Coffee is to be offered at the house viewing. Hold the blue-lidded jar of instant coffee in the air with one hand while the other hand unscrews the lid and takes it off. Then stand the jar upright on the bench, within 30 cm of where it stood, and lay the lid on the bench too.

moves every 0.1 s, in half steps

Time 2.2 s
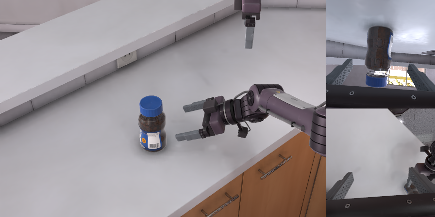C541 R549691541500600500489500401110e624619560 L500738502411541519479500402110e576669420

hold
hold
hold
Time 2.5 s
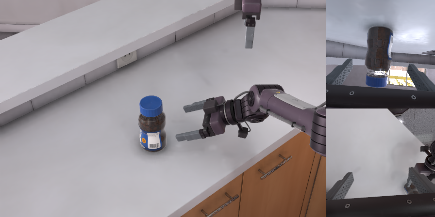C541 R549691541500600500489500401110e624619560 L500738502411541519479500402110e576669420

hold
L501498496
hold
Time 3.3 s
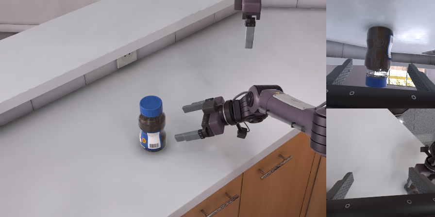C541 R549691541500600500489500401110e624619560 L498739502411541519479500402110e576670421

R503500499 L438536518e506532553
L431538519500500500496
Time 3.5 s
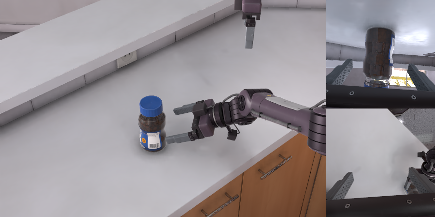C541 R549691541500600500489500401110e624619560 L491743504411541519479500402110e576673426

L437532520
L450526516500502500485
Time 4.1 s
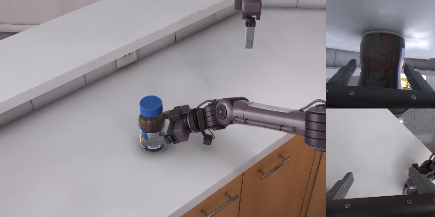C541 R549691541500600500489500401110e624619560 L476750509411541520478500402095e579685439

hold
L504496495502500501460
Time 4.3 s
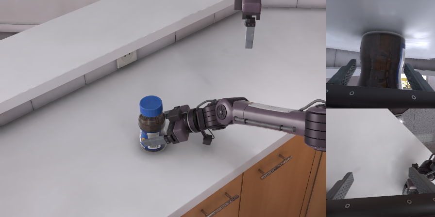C541 R549691541500600500489500401110e624619560 L476750509411541520478500402095e579685439

L503498497502500501460
L501498496499498502460
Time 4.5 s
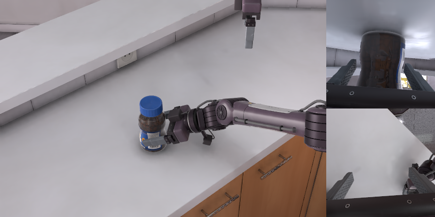C541 R549691541500600500489500401110e624619560 L476750509411541520479500402095e579685439

hold
L503496497500500500500
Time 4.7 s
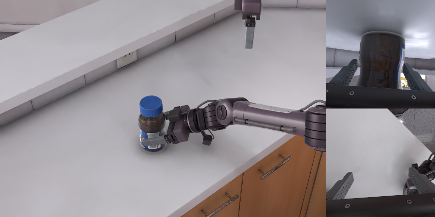C541 R549691541500600500489500401110e624619560 L476750509410540519479500402084e579685440

L505498498500502500460
L503496497500500500490
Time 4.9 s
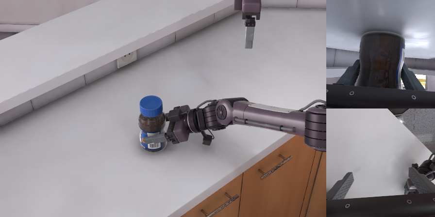C541 R549691541500600500489500401110e624619560 L476750509411540519479500402074e579685439

L503498497500500500490
L503496497500500500490
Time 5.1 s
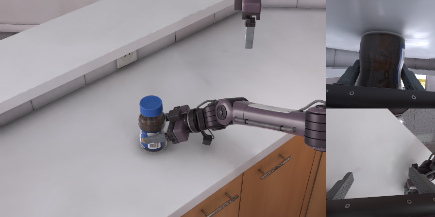C541 R549691541500600500489500401110e624619560 L476750509411541519479500402074e579685439

hold
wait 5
L506494496
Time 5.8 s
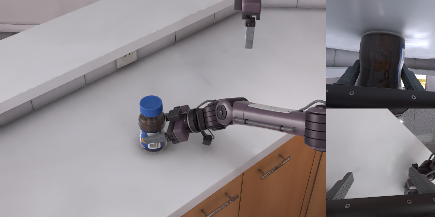C541 R549691541500600500489500401110e624619560 L476750509411541519479500402074e579685439

hold
hold
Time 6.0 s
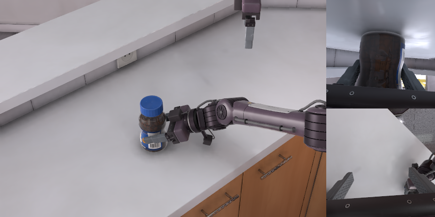C541 R549691541500600500489500401110e624619560 L476750509411541519479500402074e579685439

hold
R488502481499500502500 L511470498
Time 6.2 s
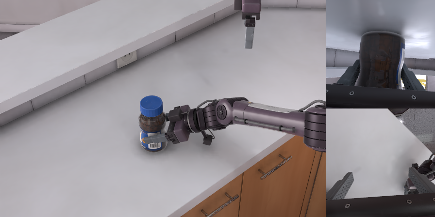C541 R549691541500600500489500401110e624619560 L476750508411541519479499402074e579685439

R470506466499500504500 L522448497
R455508447497500508500 L539438499501502503500
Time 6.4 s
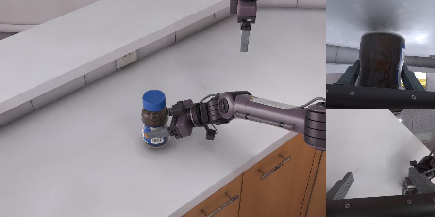C541 R544692537498600499489499401110e621620558 L479744509411541519479499402074e578681436

R444510437497500509500 L559440500500504506500
R439512433497500509500 L580454504497504509500
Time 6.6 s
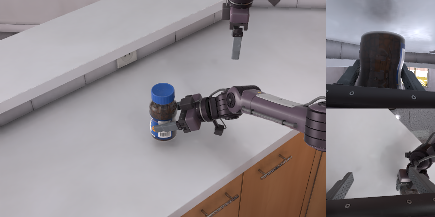C541 R537694530495600498489497401110e617622554 L486738509410538521477498403074e577676431

R437514434497500509500 L593472507496506511500
R437514434497500509500 L601482509496508511500e497480478
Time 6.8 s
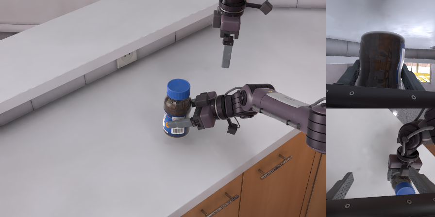C541 R530695522492600496489495401110e612624549 L497736510409535522474496403074e576673426

R442512438497500509500 L597482508496508511500e498480489
R455508449497500508500 L581488506497506509500e500490494
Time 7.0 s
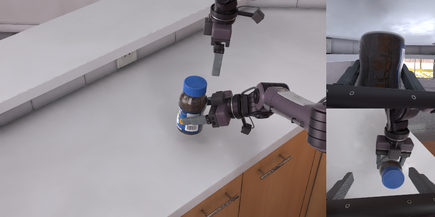C541 R523697516489599495489494401110e607628543 L506735511409532525472493404074e576670424

R468506465498500506500 L558490504497504508500e501496498
R485502482 L531492503
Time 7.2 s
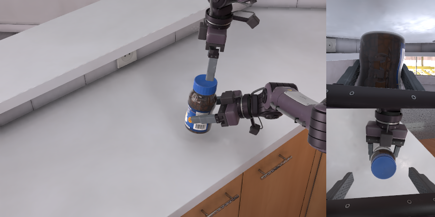C541 R520697512488599495489493401110e604630538 L512735511408531526471491405074e576670424

L512496502
hold
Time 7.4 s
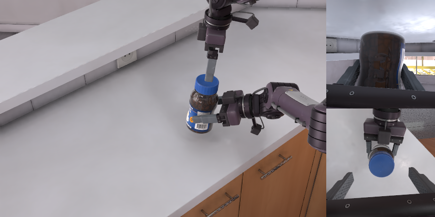C541 R520697513488599494489493401110e604630538 L512735511408531525471491405074e576670424

L504496499
hold
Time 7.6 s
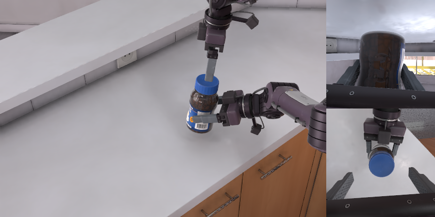C541 R520697513488599494489493401110e604630538 L512735511408531525471491405074e576670424

hold
R505498498
R508498496 L504496499
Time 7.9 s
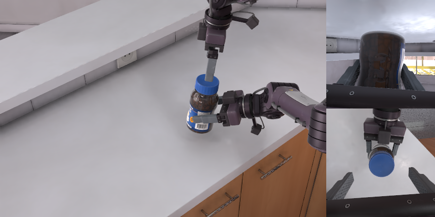C541 R520697513487599494489493401110e604630538 L512735511408531525471491405074e576670424

hold
hold
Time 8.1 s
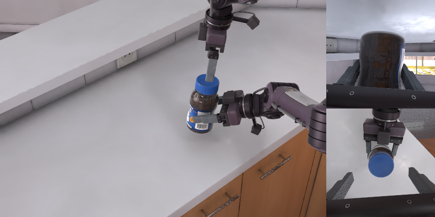C541 R520697512487599494489493401110e605630538 L512735511408531525471491405074e576670424

R504502499500500500487 L503496499
R503522499
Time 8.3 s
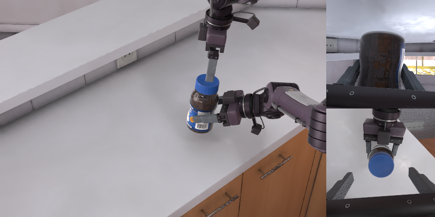C541 R520698512487599494489493401110e604630538 L512735511408531525471491405074e576670424

R499544496502500501480
R498552495
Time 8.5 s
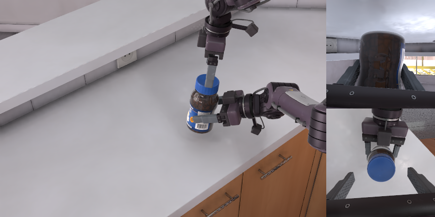C541 R520704512487599495489494401099e603632539 L512735511408531525471491405074e576670424

R497548497
R499540496
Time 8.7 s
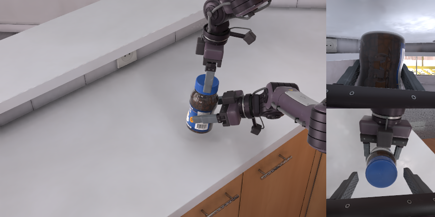C541 R519710512488599495489494401090e601635541 L512735512408531525471491405074e576670424

R501532496e482530504 L504496499
R503516499
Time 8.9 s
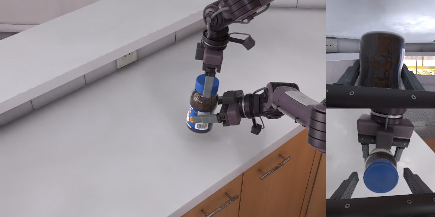C541 R519712511487599495489494401090e600637542 L512735512408531525471491405074e576670424

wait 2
R505498498500500500460
R505498498500500500460
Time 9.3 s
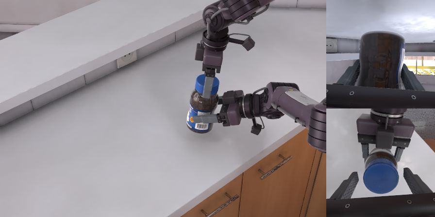C541 R519712511487599495489494401090e600637542 L512735512408531525471491405074e576670424

R504500499500500500460
hold
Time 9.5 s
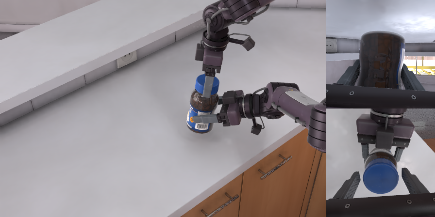C541 R519712511487599495489494401076e600637542 L512735512408531525471491405074e576670424

R504498499500500500460
R504498499500500500460
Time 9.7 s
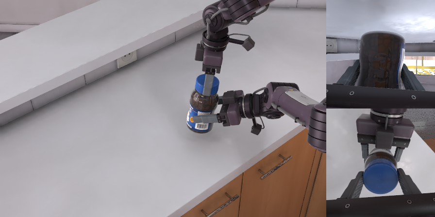C541 R518713511488599495489494401065e600637542 L512735512408531525471491405074e576670424

R504498499500500500490
R504498499500500500490
R504498499500500500490
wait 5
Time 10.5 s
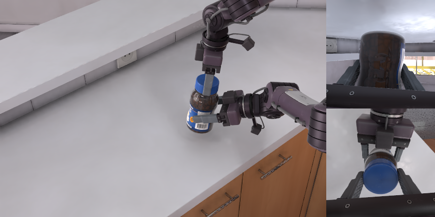C541 R518713511488599495489493401064e600637542 L512735512408531525471491405074e576670424

R504498499502484501500
R504498499505464504500
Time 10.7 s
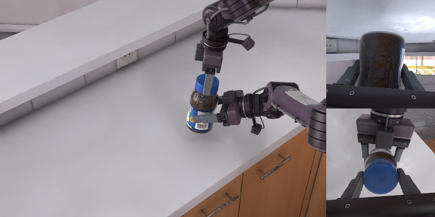C541 R518712511487599495492493401064e600637542 L512735511408530524473491404074e576671424

R506500500509430503500
R506498502515396506500e497502486
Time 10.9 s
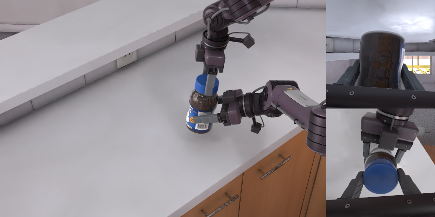C541 R518713511487599494512496401064e600636542 L512735511407530521475491404074e576673425

R504496499517382506500
R504496499514382507500e497502490
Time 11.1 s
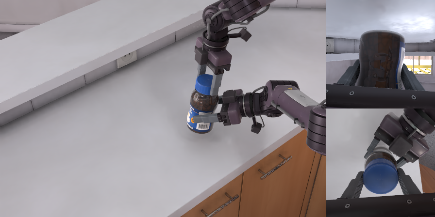C541 R518713512488599495553502415064e600636541 L512735512408531523473491404074e576671424

R505494498514388507500e496506494
R504496499513392505500e494508493
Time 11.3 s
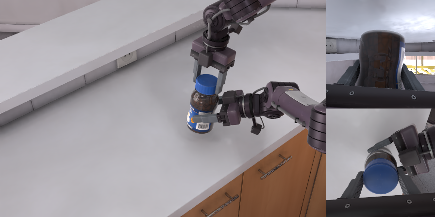C541 R519712511487599495583508445064e601636541 L512735512408531525471491405074e576670424

R504496499513392505500e495506492
R504498499512392507500e496504494
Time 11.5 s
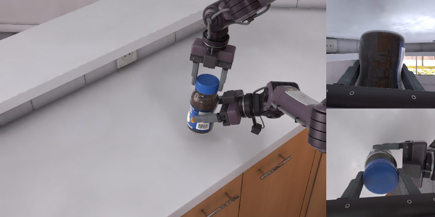C541 R518712512487599495598512483064e600636541 L512735512408531525471491405074e576670424

R504498499513392505500e496506492
R504494499513392505500e493508491
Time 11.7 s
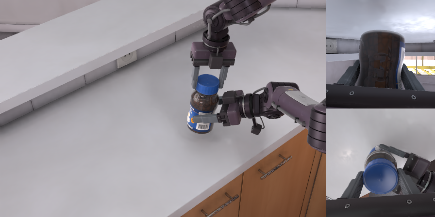C541 R518712512487599495596514524064e601636541 L512735512408531525471491405074e576670424

R505496498513392505500e495508492
R505498498513392505500e495506492
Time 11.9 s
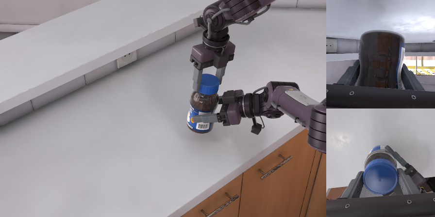C541 R518712511487599495578513561064e601636541 L512735512408531525471491405074e576670424

R504496499513390505500e495504490
R504496499513390505500e495506492
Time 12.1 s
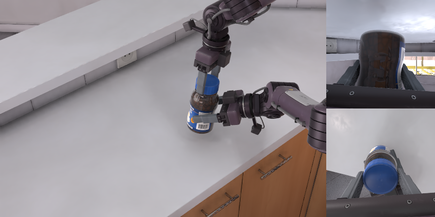C541 R518712511487599495547510588064e601636541 L512735512408531525471491405074e576670424

R506496500513392505500e495508492
R506496500513392505500e495506492
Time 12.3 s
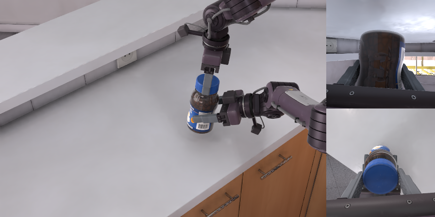C541 R518712511487599495508506600064e601636542 L512735512408531525471491405074e576670424

R504496499513392505500e495506492
R504496499515392506500e493508491
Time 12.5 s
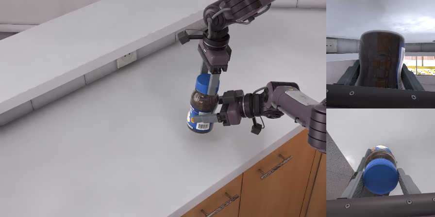C541 R518712511487599495467501594064e601636542 L512735512408531525471491405074e576670424

R504496499515392506500
R504496499513392505500e495506490
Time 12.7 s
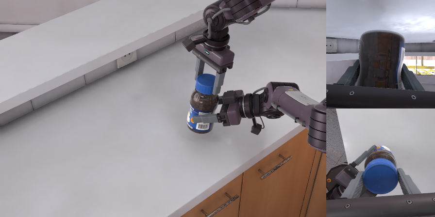C541 R518712511487599495432495574064e601635541 L512735512408531525471491405074e576670424

R506496500515392506500e493508491
R506496502515392506500e495506490
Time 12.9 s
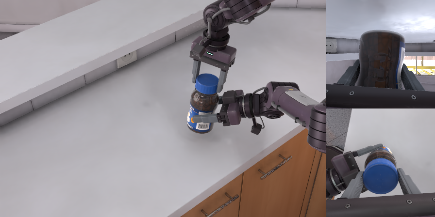C541 R519712511487599495409490540064e601635542 L512735512408531525471491405074e576670424

R504496501515392506500e495506490
R504494501513398505500
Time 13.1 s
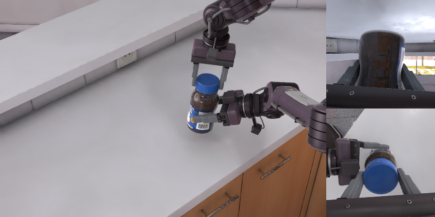C541 R519712512487599495401487500064e601635542 L512735512408531525471491405074e576670424

R504488499511422504500
R507484498508452503500
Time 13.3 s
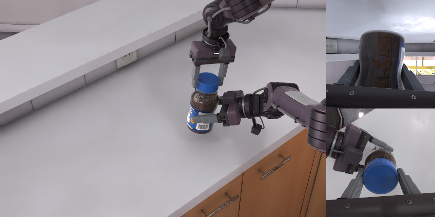C541 R519710512487599495407486465064e602633540 L512735512408531525471491405074e576670424

R506488500504478501500
R504494499
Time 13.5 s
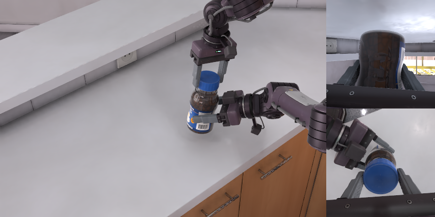C541 R519710512487599495410486459064e603632540 L512735512408531525471491405074e576670424

hold
R504498499500500500500
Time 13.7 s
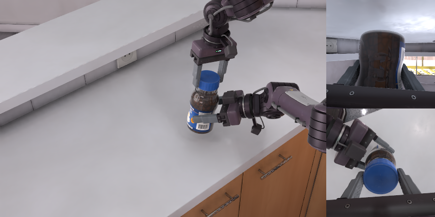C541 R519709512487599495410486459064e603632540 L512735512408531525471491405074e576670424

R506494500
R508474507
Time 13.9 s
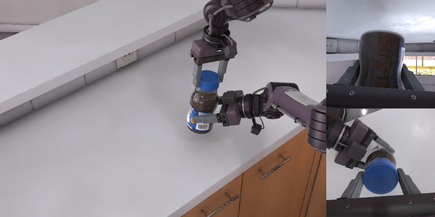C541 R519709512487599495410486459064e603632540 L512735512408531525471491405074e576670424

R512458519
R515468557501506496500 L503504497505500493500
